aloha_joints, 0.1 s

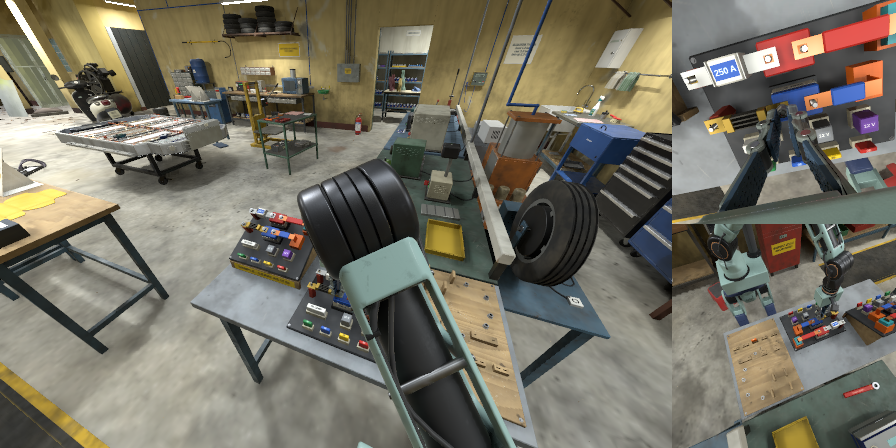R joints -60 41 -29 96 24 49 20, 433 335 85, 0 0 -100, 3 -100 0, 12. Torso joints 400. Base. Camera 1 168 692, 75 30 -59, 37 -93 0
[-1.055, 0.710, -0.501, 1.677, 0.425, 0.862, 0.346, 0.09, 0.400, 0.000, 0.000, 0.000]

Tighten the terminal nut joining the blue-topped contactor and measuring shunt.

[-1.055, 0.711, -0.501, 1.677, 0.427, 0.863, 0.355, 0.00, 0.400, 0.000, 0.000, 0.000]
